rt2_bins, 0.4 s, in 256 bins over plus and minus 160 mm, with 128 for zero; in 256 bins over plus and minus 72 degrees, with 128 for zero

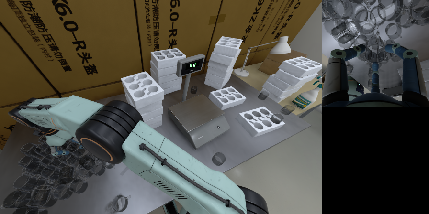R 439 472 958, 0 0 -100, 58 -81 0, 53, tips 0 -34 146, 30 17 146, -30 17 146. Base. Head -22 47. Camera 48 180 1505, 63 -26 -73, -38 -93 0

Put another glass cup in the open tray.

0 91 67 155 128 128 123 187 128 128 128 128 128 128 128 128 128 128 128 128 128 128
